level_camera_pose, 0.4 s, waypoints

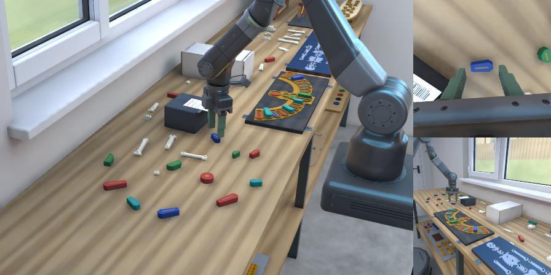R 55 792 1562, 0 100 0, 41 0 -91, 54. Base. Camera 833, 2 47 88, 100 -3 0
R514698641500600500541500409054 B500500500

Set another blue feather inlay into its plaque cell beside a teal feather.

R514704641500600500541500409054
